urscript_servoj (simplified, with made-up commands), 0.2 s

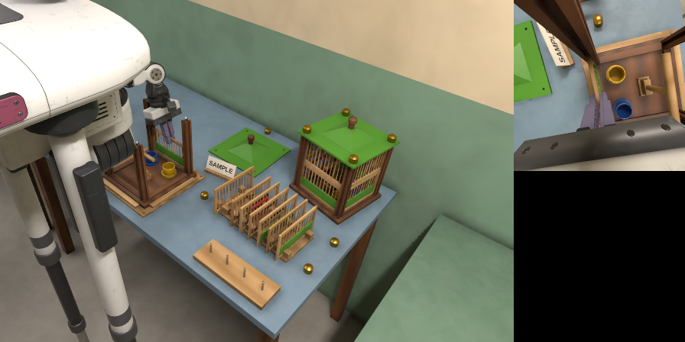R joints -94 86 97 112 81 81 74, 600 225 119, 0 -27 -96, -100 0 0, 5. Torso joints 676. Base. Camera -107 -650 889, 63 46 -63, 63 -77 7
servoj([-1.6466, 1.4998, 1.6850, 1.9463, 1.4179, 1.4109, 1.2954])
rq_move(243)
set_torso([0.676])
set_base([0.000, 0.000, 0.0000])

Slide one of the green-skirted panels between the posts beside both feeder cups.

servoj([-1.6465, 1.4988, 1.6868, 1.9457, 1.4197, 1.4097, 1.2958])
rq_move(209)
